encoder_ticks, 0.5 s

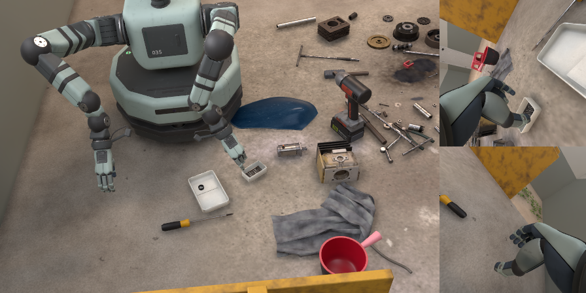R joints 117 36 40 111 36 28 -25, 543 -203 173, 6 0 -100, 100 0 6, 53, tips 13 6 104, 17 72 105, 3 72 105, -11 72 102. L joints 111 -3 26 115 58 21 43, 435 210 88, -12 21 -97, -89 -46 1, 31, tips 13 -9 105, 13 -69 105, 5 -36 63, -8 -34 55. Torso joints 15. Camera 1550 200 1323, -70 -3 -72, 5 99 -9
3382,2461,2506,3305,2462,2367,1766,53,13,6,104,17,72,105,3,72,105,-11,72,102,3311,2019,2339,3355,2705,2285,2534,31,13,-9,105,13,-69,105,5,-36,63,-8,-34,55,15

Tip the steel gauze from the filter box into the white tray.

3380,2460,2505,3305,2460,2368,1765,53,12,6,104,18,71,105,3,72,105,-11,72,102,3264,2043,2293,3328,2725,2280,2517,31,13,-9,105,13,-69,105,5,-36,63,-8,-34,55,16
